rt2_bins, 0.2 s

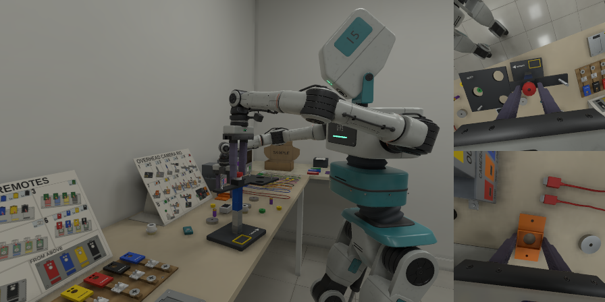R 540 -466 14, 0 0 -100, -88 48 0, 66. L 536 30 237, 3 4 -100, 66 75 5, 45. Base. Camera 658 953 429, -9 -99 -12, -100 9 0

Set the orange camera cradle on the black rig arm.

0 128 128 142 128 128 128 143 127 128 140 128 128 128 166 128 128 128
